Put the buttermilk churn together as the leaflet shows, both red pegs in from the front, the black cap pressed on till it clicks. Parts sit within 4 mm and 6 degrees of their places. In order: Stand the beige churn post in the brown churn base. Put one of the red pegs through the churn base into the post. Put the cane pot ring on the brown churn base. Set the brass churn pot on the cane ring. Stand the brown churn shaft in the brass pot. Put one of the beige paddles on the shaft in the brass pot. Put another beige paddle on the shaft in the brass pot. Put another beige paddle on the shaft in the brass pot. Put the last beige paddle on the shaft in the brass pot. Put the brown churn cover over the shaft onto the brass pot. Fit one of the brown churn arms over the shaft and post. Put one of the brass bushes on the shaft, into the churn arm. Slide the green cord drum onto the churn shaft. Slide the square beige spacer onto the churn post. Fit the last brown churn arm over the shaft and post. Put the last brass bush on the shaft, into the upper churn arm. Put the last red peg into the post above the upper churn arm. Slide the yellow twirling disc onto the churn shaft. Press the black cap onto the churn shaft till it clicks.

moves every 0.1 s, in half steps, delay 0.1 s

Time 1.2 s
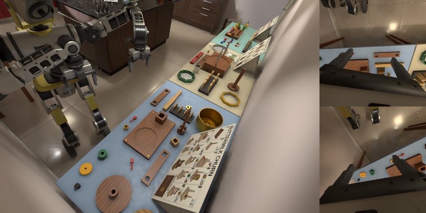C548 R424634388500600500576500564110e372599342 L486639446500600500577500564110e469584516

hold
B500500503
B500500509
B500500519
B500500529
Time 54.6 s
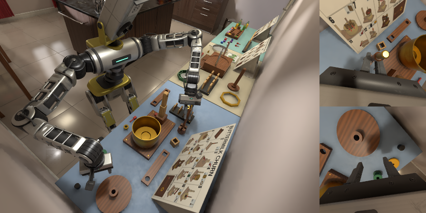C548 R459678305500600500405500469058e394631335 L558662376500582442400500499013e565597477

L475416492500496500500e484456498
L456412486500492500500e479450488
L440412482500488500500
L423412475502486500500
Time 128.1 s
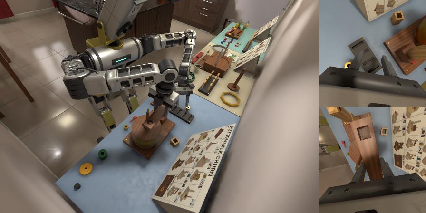C548 R516629359501600500583499444041e446589347 L557677410509586449402500481052e563610506

R491474575
R495492553
R497510534
R500524518
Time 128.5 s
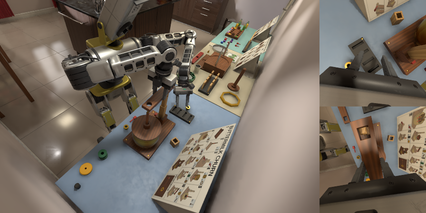C548 R514623375500600500583500444041e448583351 L557677410510586449402500481052e563610506

R501530506
R500520500
hold
R500500500
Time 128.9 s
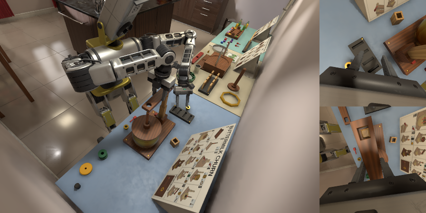C548 R514628378500600500583500444041e449585350 L557677410509586449402500481052e563610506

hold
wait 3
R498508500
R496518500
R498526498
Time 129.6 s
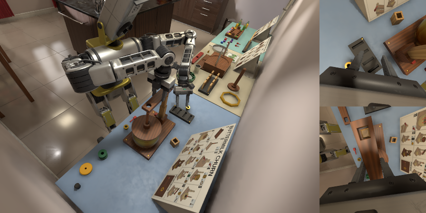C548 R514629378500600500583500444041e448585350 L557677410510586449402500481052e563610506

R500528498
R500534500
R500540502
R500548500
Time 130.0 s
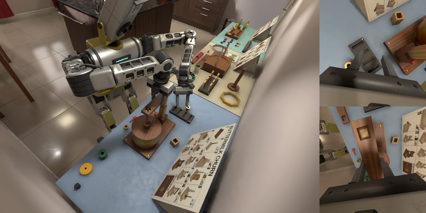C548 R514636378500600500583500444041e448588348 L557677410510586449402500481052e563610506

R500552500
R500554500
R500556500
R500556500
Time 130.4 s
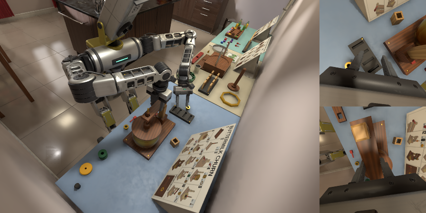C548 R514648378500600500583500444041e449593346 L557677410510586449402500481052e563610506

R500550500e504516496
R500538500
R500524500
R500514500
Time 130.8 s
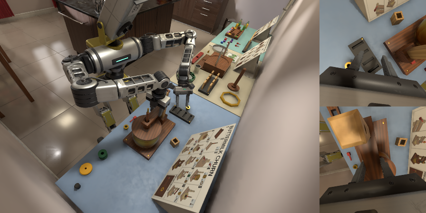C548 R514658378500600500583500444041e450597345 L557677410510586449402500481052e563610506

hold
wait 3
R500500500500500500514
hold
hold
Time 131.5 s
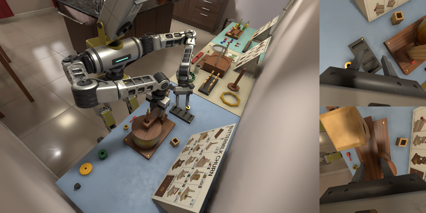C548 R514659378500600500583500444041e450598345 L557677410510586449402500481052e563610506

hold
R500488500 L500486500
R500464500 L500462500
R494448503500498500500 L500432500
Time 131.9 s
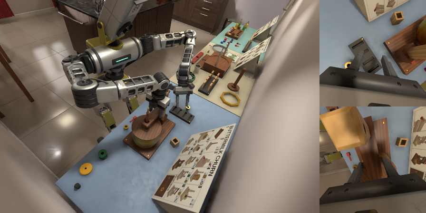C548 R514658378500600500583500444055e450598345 L557676410509586450402500481052e563609507

R483446510502496500500 L500404500
R468458521504492500500 L500388500
R453476531506490501500 L500380500
R439492534510486503500 L496386498e492460497
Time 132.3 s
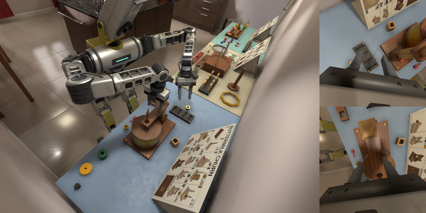C548 R510647380500600502585500447055e446593345 L557657410510586449402500481052e562605510

R428500527512484503500 L487396495
R423504510512482501505 L469410489
R422508486512482501500 L446428481
R420510460514480501500e408524469 L425450475
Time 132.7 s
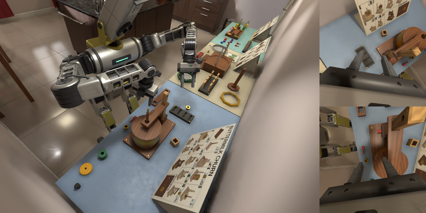C548 R495646385499600509590505457058e436595340 L554634409509586449402499481052e560597508

R416510440514478501500 L411474471
R409512431516478500503 L398490468e490444439
R406516425516478500500 L390500467e483440427
R412524420516476498500 L386504465500500500500e474436416
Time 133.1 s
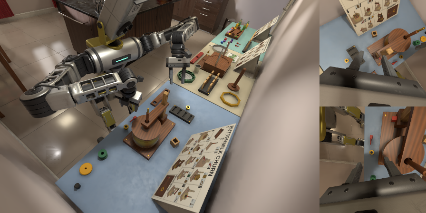C548 R477649374497598520596508472063e413602334 L535627403510586450402500481052e559586497

R419538418518474498500 L386512465
R433556416518474498503 L392530466
R452572418518476496500 L401552470
R466582421516476494500 L413572472
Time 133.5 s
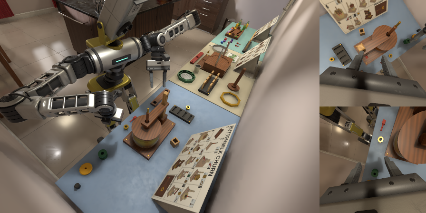C548 R460657356494595532599509492066e391612335 L511630396510586450402500481052e553573477

R474590422516476494500 L425590477e453488394
R479592426516478494500 L434600480e451502392
R481588430516480494500 L438602480e451522388
R484574439512482495500 L438604480
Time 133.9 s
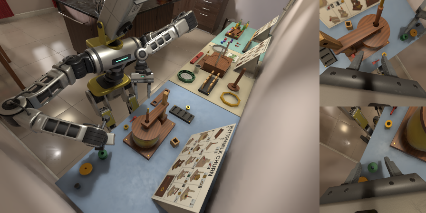C548 R454675340492590543599504509066e389619336 L494648390510586450402500481052e543570454

R490554457508488495500 L440604480
R495530474504492496500 L442602482e442564401
R499512490 L444598483e439568414
L452580487e447562435
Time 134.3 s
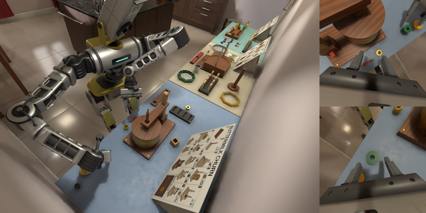C548 R451688330491587549598500519066e393624335 L480671386510586450402500481052e531581430

L467558489e470556457
L481534494e490542477
L492514497e497522490
Le500506498
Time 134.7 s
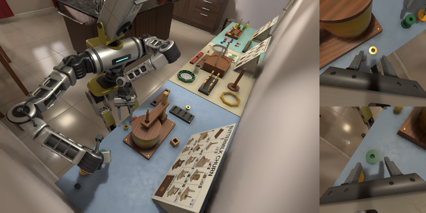C548 R451688329491587549598500520066e393624335 L472684384510586450402500481052e524593419

hold
hold
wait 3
L503516490e510528495
L504532481e519554492
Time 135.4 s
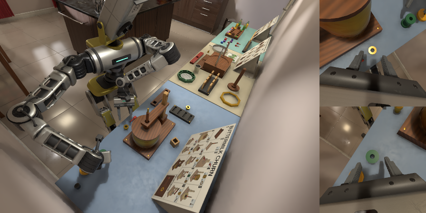C548 R451688329491587549598500520066e393624335 L472685384510586450402500481052e524594419

L506538479500498500500e517562492
L504534480e514556495
L502528482e506542495
L503526486
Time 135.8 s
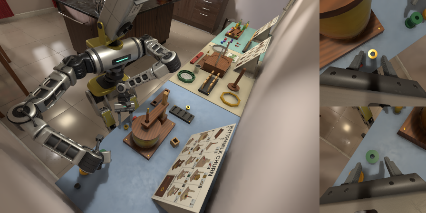C548 R451688329491587549598500520066e393624335 L473692379510586450402500480052e527605418

L501516492
L500506498498500500460
L500500500498500500460
L500498500500500500460
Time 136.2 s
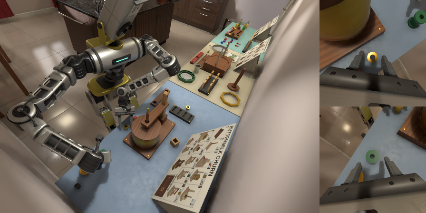C548 R451688329491587549598500520066e393624335 L474695377510586449402500480048e527609417

L500498500500500500490
L500496500500500500490
L500476500500500500490
L500452498
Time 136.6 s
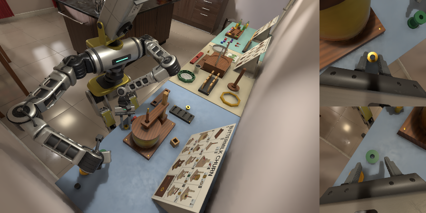C548 R451688329491587549598500520066e393624335 L474695377510586449402500480029e527609417

L504432498e514450517
L508416495e514438523
L515400492e521432534
L523392488e526434542
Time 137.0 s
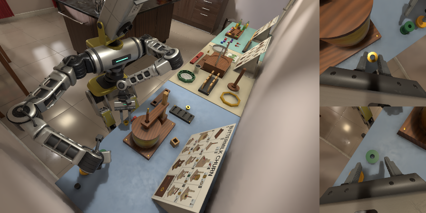C548 R451688329491587549598500520066e393624335 L474681377510586449402500480029e530599421

L525388485e527438548
L525386485
L525386485
L526386483
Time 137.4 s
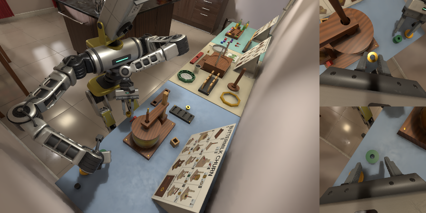C548 R451688329491587549598500520066e393624335 L479657374510586449402500480029e536586431

L532392481
L538400478
L549412471
L561424466
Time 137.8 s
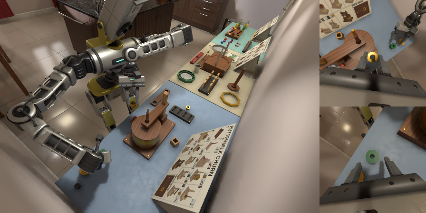C548 R451688329491587549598500520066e393624335 L486633370510586449402500480029e539579439

L565440463
L559456466
L546480473
L530502483
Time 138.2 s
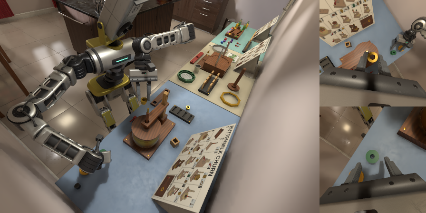C548 R451688329491587549598500520066e393624335 L499620363510586449402500480029e543578443

L517520490e504504500
L506530497
L500520500
L500508500
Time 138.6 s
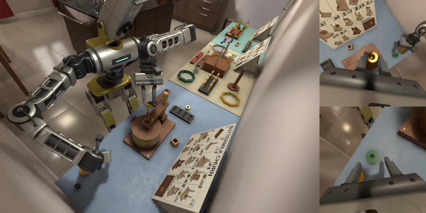C548 R451688329491587549598500520066e393624335 L504623361510586449402500480029e544580444

hold
hold
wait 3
L498510502
L498522502
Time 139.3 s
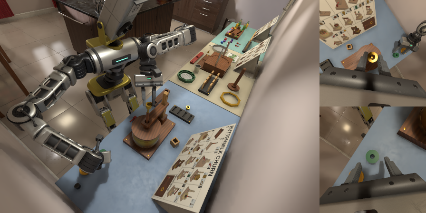C548 R451688329491587549598500520066e393624335 L504624361510585449402500480029e544580444

L498528500
L500530500
L500532500
L500532500
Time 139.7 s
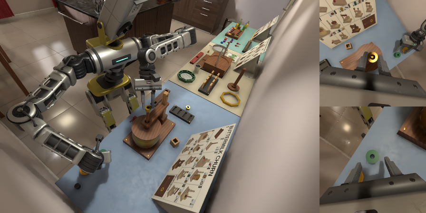C548 R451688329491587549598500520066e393624335 L503630361510586449402500480029e545582443

L500540500
L500550500
L500556500
L500556500
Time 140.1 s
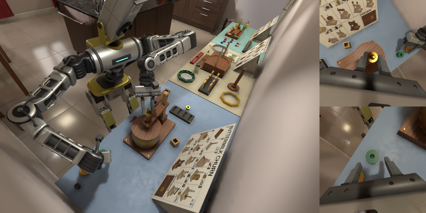C548 R451688329491587549598500520066e393624335 L503640361510586449402500480029e547586441

L498546502
L498530502
L500514500
hold
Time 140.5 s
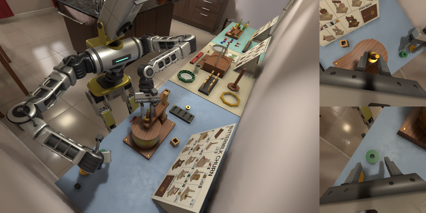C548 R451688329491587549598500520066e393624335 L503648361510586449402500480029e548590440

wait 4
L502500500
L502502500
L502504500
L500506500
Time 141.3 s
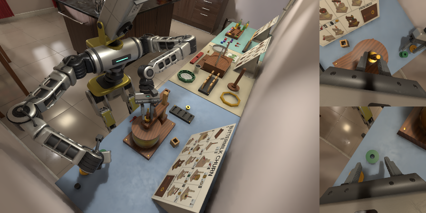C548 R451688329491587549598500520066e393624335 L504649361510586449402500480029e548591440

L500508500
L500510500
L498510500
L498510500
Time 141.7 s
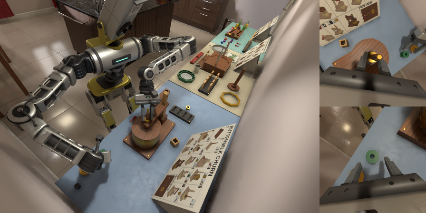C548 R451688329491587549598500520066e393624335 L504651361510586449402500480029e548592439

L500510500
L500508500
L500508500
L500508500
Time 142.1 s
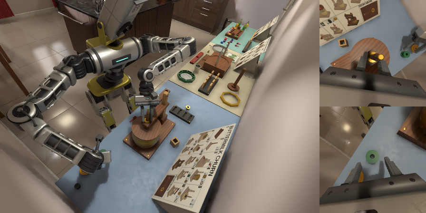C548 R451688329491587549598500520066e393624335 L503653361510585449402500480029e548593439

hold
hold
hold
R499516508502500502500
R498532518
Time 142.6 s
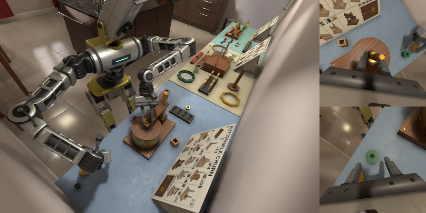C548 R451688329491587549598500520066e393624335 L503654361510586449402500480029e548593439

R498538522e502508500
R496534519e500504500
R496530517
R495526515
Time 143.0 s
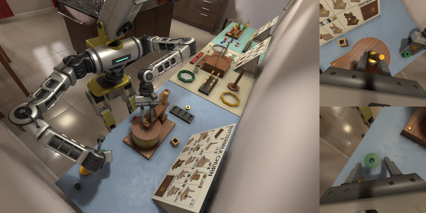C548 R450695333490586549598500520066e394626335 L503654361510586449402500480029e548593439

R499516510
R500504502500500500460 L500500500500500500515
R500500500500500500460 L500500500500500500514
R500500500500502500460
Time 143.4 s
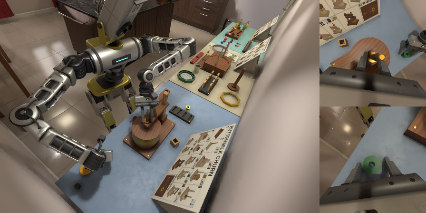C548 R450699336490586550598500520052e393627335 L503654361510586449402500480036e548593439

R500500500500502500490
R500496500500500500490 L500498502
R500476500500500500490 L497482512e499482510
R502452500 L496462522
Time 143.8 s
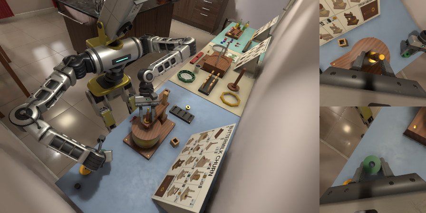C548 R450698336490586550598500519041e393627335 L503653361510586449402500480043e548593439

R506430503496508502500 L501448532
R515418509492518505500 L510446539
R532410515488536505500 L525448548
R544408520484552506500 L537450551
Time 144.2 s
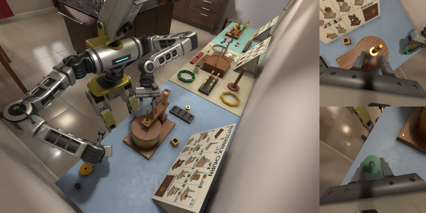C548 R452685336492588547599502513041e390622336 L504644367510585449402500480043e550587445

R553406523482562504500 L547454552502500500500
R555404523482566504500e496464502 L551460549502500500506
R557404525486568501500e506462499 L556468535504498502500
R559406526490568499500e510460499 L560480518509494505508
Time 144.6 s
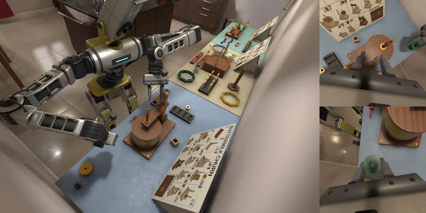C548 R462664341507593535595504469041e388615336 L513634378510586449402500480049e556585460

R563412528493568495500e516462498 L562494500511490507500
R567416531495570492500e528468495 L561510486513490507503
R574420535499568490500e540464494 L550528479515488509500
R580426538501568488500e548458495 L540546474517486508500
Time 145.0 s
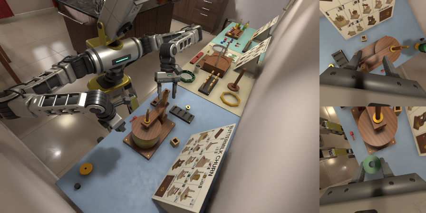C548 R476645347524595521568499426041e392607336 L526632379509590456403497474060e559587465

R582430540505568485500e554454499 L531566469517486508500
R582434540506566483500e557452502 L529584465519484508500
R576440537508558483500e555452507 L528596461521482510500
R565450532508550483500 L530602459521480510500
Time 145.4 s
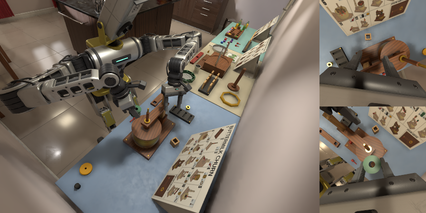C548 R493629356540591506524496403041e403597335 L534645373506595470407495463060e558593456

R548474521507538485500 L530604457523480508500
R532498515505524489500 L530604457523480508500
R515518507504512496500 L528598459523480506500
R504528502 L526590463520482504500
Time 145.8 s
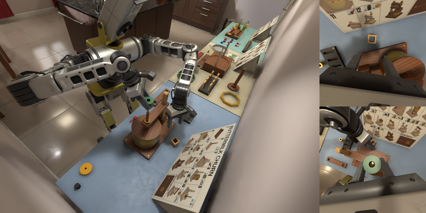C548 R504623361550587497495500400041e411591337 L541668364502599488414496449060e554605441

R500522500 L519568472514486503500
R498508500 L512546481508490501500
L507522489504494500500
hold
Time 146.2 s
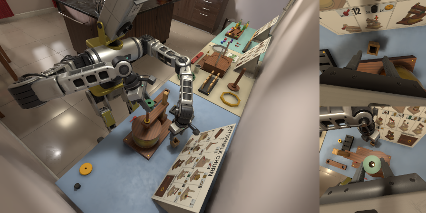C548 R505627361550587497493501400041e412593336 L545683358500600500420500440060e545616429

hold
hold
hold
R498510500
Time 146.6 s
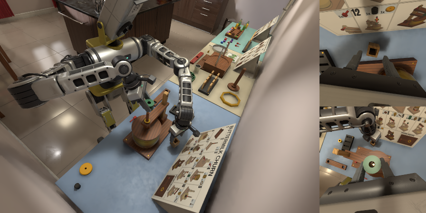C548 R505627361550587497493500400041e412593336 L545684357500600501421500439060e544617428

R498522500
R498530500
R498530500
R500530500
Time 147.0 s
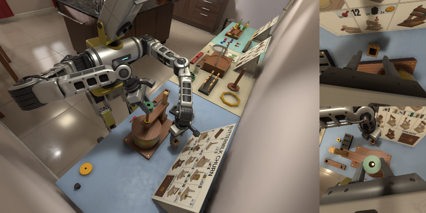C548 R504632362550587497493500400041e411595336 L545684357500600500421500439060e544616428

R500532500
R500540500
R500546500
R500554500
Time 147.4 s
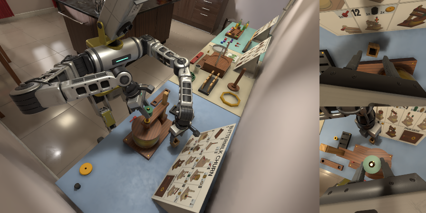C548 R504640362550587497493500400041e411598335 L545684357500600500421500439060e544616428

R500556500e495518494
R500546500e498514496
R500530500e500510498
R498516500
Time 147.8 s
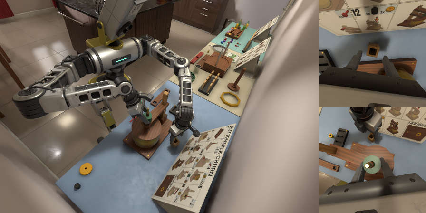C548 R504650361550587497493501400041e411602334 L545684357500600500421500439060e544617428

hold
R500500500
hold
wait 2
L502520500
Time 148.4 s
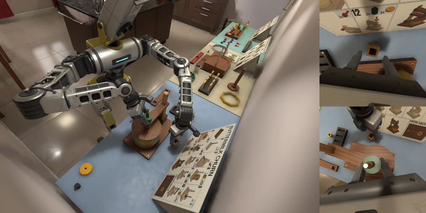C548 R504651361550587497493501400041e411603334 L545684357500600500421500439060e544617428

L502538498
L500544498
L500538498498500500500
L500534500
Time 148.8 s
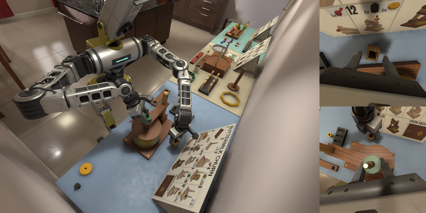C548 R504651361550587497493501400041e411603334 L545690357500600501421500439060e543620427

L502530502
L500518500
R500500500500500500516 L500506500500500500460
L500500500500500500460
